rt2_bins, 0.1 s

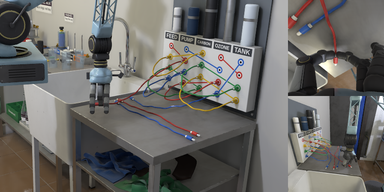R 469 218 872, 2 -9 -100, -41 -91 7, 1, tips 0 -14 157, 30 109 168, 0 10 159, -30 108 169. Base. Camera -33 -1335 1436, 40 87 -30, 91 -40 5

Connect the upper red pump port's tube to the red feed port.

0 128 128 137 128 128 128 255 128 128 128 128 126 129 128 128 128 128 126 129 128 128 128
